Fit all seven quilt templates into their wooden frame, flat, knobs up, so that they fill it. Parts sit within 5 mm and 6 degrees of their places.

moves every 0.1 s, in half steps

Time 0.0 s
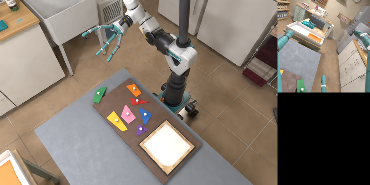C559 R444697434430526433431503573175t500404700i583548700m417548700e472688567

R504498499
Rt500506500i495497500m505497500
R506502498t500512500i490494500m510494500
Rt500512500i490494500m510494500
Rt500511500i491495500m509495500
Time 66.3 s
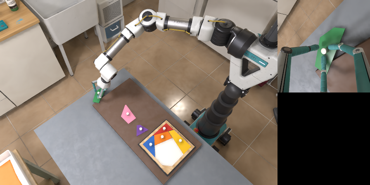C559 R429800433462592510580538454029t500479699i518510700m482511700e514689481

Rt500502500i497498500m502498500
Rt500504500i495497500m504497500
Rt500504500m504497500
Rt500504500i495497500m505498500
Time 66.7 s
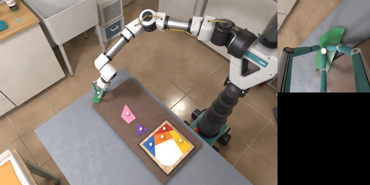C559 R429800433462592510580538454019t500484699i513508700m486508699e514689481

Rt500504500i495497500m505498500
Rt500504500i495497500m504498500
Rt500504500i499499499m501500500
Rt500503499i494497498m505497498
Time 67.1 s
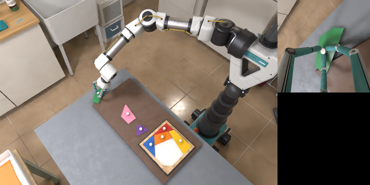C559 R429799433462592510580538454014t500487700i511506700m488507700e514689481

Rt500507497i489494495m511494495
Rt500510496i484491494m515491494
hold
R504488501i486492494
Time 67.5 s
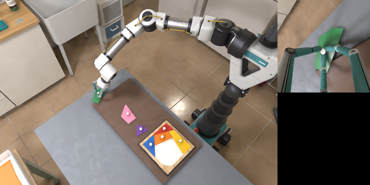C559 R429799433462592510580538454011t500487699i509505699m489506699e514689481

R504480501i486493494m514493495
R504468499
R504460501
R502460501
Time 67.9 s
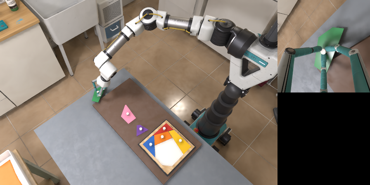C559 R429795433462592510580538454011t500488699i509505699m489506699e514687482

R502466501
R504480499
R504488499
hold
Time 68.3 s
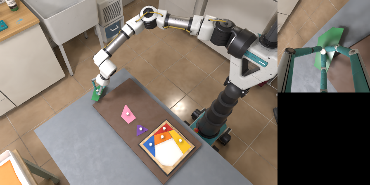C559 R429792433462592510580538454011t500488699i509505699m489506699e515686483

hold
hold
R509480495498498501500
R516462489500492500500e503488512
R538450472501480502500e509482524
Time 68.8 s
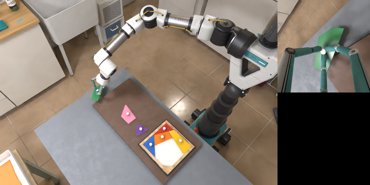C559 R430789432462592509581538455011t500488699i509505699m489506699e515685485

R559450453502468501500e510480528
R576464438502460501500
R581480435502456501500
R582492432502454501500
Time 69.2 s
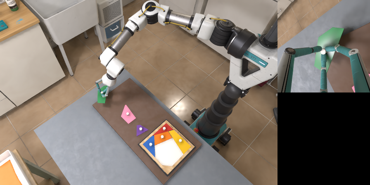C559 R441783422460591502588539474011t500488699i509505699m489506699e517682490

R582496432502454501500
R582496432502454501500
R582498432502454501500
R580496433501452502500e499498498
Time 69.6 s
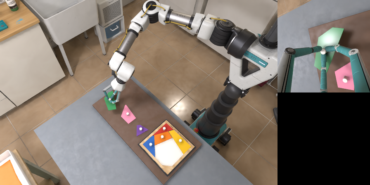C559 R454783410459591492591541500011t500488699i509505699m489506699e518682491

R580498433501452502500
R580496433501454502500
R580498433501454502500
R580496433501454502500
